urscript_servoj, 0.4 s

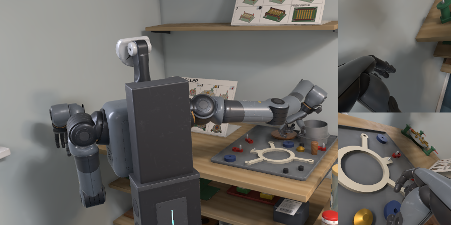R joints -38 75 47 58 113 -106 -104, 178 -725 858, 0 0 -100, 53 85 0, 28, tips 17 16 108, 27 77 109, 6 43 75, -13 40 67. L joints 8 -2 1 144 -3 -114 -1, 434 258 908, 0 0 -100, -100 0 0, 96, tips 17 13 122, 29 -106 123, 6 -107 125, -18 -107 121. Torso joints 557. Base. Camera -1263 365 1530, 91 -31 -29, -35 -94 -7
servoj([-0.6614, 1.3120, 0.8287, 1.0145, 1.9702, -1.8525, -1.8165]) # right
rq_move(180) # right
set_thumb([0.017, 0.016, 0.108]) # right
set_index([0.027, 0.077, 0.109]) # right
set_middle([0.006, 0.043, 0.075]) # right
set_ring([-0.013, 0.040, 0.067]) # right
servoj([0.1416, -0.0406, 0.0127, 2.5093, -0.0566, -1.9973, -0.0192]) # left
rq_move(0) # left
set_thumb([0.017, 0.013, 0.122]) # left
set_index([0.029, -0.106, 0.123]) # left
set_middle([0.006, -0.107, 0.125]) # left
set_ring([-0.018, -0.107, 0.121]) # left
set_torso([0.557])
set_base([0.000, 0.000, 0.0000])

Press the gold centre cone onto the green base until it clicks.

servoj([-0.5757, 1.3450, 0.7318, 0.8303, 1.9268, -1.8865, -1.9636]) # right
set_thumb([0.017, 0.015, 0.108]) # right
servoj([0.1385, -0.0412, 0.0124, 2.5087, -0.0567, -1.9943, -0.0202]) # left
set_base([0.000, 0.000, -0.0001])
